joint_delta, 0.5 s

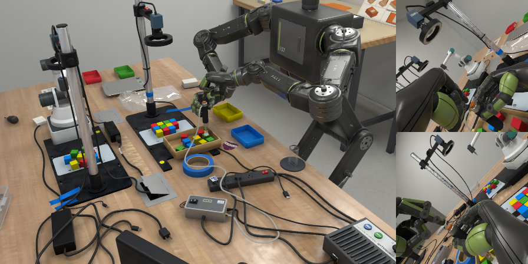R joints 62 43 -110 116 126 61 24, 469 -24 149, 42 91 -1, 91 -42 6, 18, tips 15 28 125, 21 61 125, 3 60 125, -13 59 121, -28 57 109. L joints 73 40 -86 127 14 -51 58, 470 -13 198, 49 -26 -83, -54 66 -52, 0, tips 21 -44 80, 17 -47 124, 6 -44 74, -10 -40 66, -22 -39 60. Torso joints 427. Base. Camera 1064 1195 846, -36 -78 -51, -89 44 -5

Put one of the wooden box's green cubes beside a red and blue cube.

R526520513538540490472485t499514496i500495499m501494498r501499500l500501500 L550494503505551487499500t500500500i499498500m500500500r500500500l501501501 T501 B500500500
